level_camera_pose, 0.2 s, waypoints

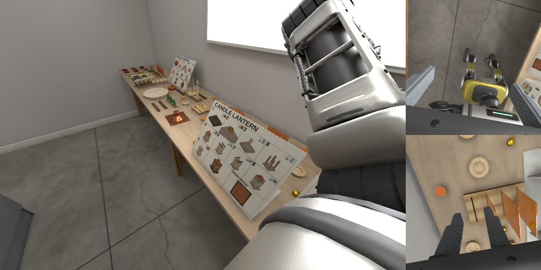R 448 285 440, 0 100 -1, -82 0 -57, 32. L -277 -36 45, 0 100 0, 82 0 57, 110. Base. Head -35 40. Camera 1372, 0 64 77, 100 0 0
R612571360500600499418500443032 L431491261500600500582500557110 B500500500 E500500

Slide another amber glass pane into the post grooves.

R605571364
